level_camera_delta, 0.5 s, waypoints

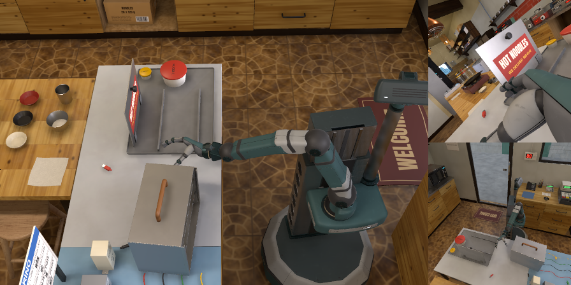R -229 1639 1170, -88 21 -42, -43 0 91, 96, tips 15 -13 123, 21 106 124, 4 106 125. Base. Camera 1775, -3 80 60, 100 3 0

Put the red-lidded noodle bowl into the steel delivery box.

R500500500500500500500t500500500i500500500m500500500 B478500476
